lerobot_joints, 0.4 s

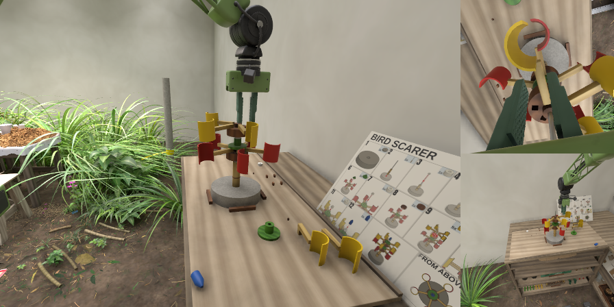R joints -1 32 92 0 56 97, 871 15 285, 0 0 -100, -100 10 0, 26. Torso joints 591. Base. Camera 616 -593 413, 31 90 -32, 95 -32 3
{"j1.pos": -1.1, "j2.pos": 32.3, "j3.pos": 92.4, "j4.pos": -0.2, "j5.pos": 55.6, "j6.pos": 96.9, "grip.pos": 25, "t1.pos": 591.2, "forward.pos": 0.0, "left.pos": 0.0, "turn_left.pos": 0.0}

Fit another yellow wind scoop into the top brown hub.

{"j1.pos": 2.1, "j2.pos": 36.3, "j3.pos": 81.9, "j4.pos": -0.2, "j5.pos": 61.9, "j6.pos": 95.7, "grip.pos": 25, "t1.pos": 591.0, "forward.pos": 0.0, "left.pos": -0.1, "turn_left.pos": 0.0}
